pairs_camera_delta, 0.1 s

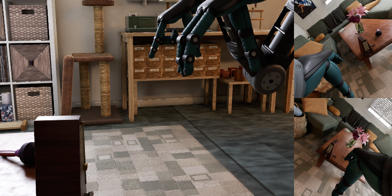R 67 -110 805, 0 98 22, -98 5 -19, 71, tips 15 -12 123, 15 105 124, 6 44 76, -10 39 68. L 112 -50 506, 0 98 22, 98 -5 19, 96, tips 15 12 123, 21 -106 124, 4 -106 125, -13 -107 122. Camera 386, 0 -98 -22

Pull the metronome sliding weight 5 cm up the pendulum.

R: position x=-3 y=+10 z=-4 rotation rx=-2.0 ry=+2.6 rz=+2.1 grip=-17 thumb thumb_x=+0 thumb_y=+12 thumb_z=+1 index index_x=-1 index_y=-11 index_z=+1 middle middle_x=+0 middle_y=+0 middle_z=-1 ring ring_x=+0 ring_y=+1 ring_z=-2 | L: position x=+0 y=+0 z=+0
